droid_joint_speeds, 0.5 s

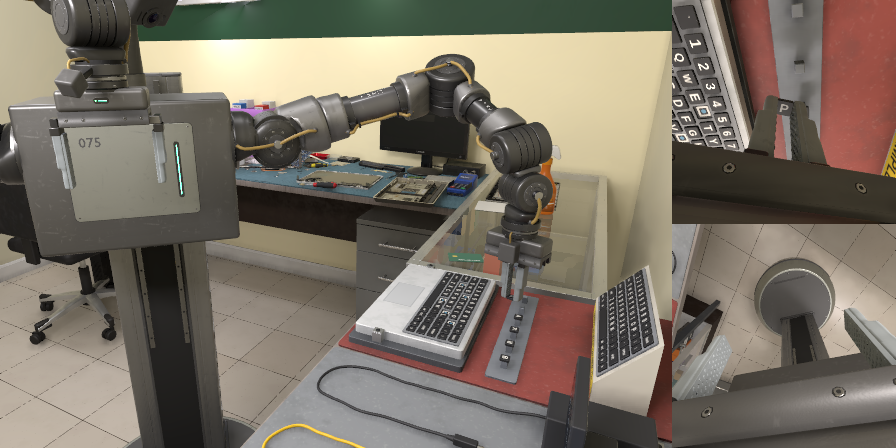R joints 145 4 -93 115 -62 49 -147, 317 2 1139, 0 0 -100, 0 -100 0, 110. L joints 0 107 -25 96 -63 14 35, 314 680 859, 1 0 -100, 88 48 1, 14. Torso joints 654. Base. Camera 1048 125 1304, -91 25 -33, 26 96 -1

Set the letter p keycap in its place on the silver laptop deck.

[0.00, 0.00, 0.00, 0.00, 0.00, 0.00, 0.00, 0.00, -0.39, 0.11, 0.48, 0.58, 0.06, -0.18, -0.91, 1.00, 0.000, 0.000, 0.000, 0.000]
